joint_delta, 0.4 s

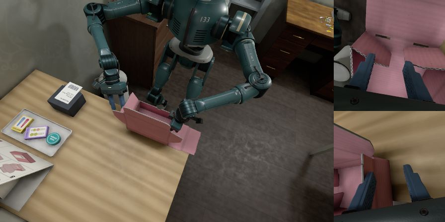R joints 81 46 -89 95 -102 46 -133, 581 -133 905, 46 44 -77, 19 -90 -40, 44. L joints 89 31 -99 79 -77 76 -42, 519 129 871, -8 -19 -98, 100 3 -9, 45. Torso joints 353. Base. Camera 900 180 1632, -49 -12 -86, -43 90 12

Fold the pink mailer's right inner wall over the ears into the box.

R508440473525341523621518 L490498494494496495496502 T499 B500500500
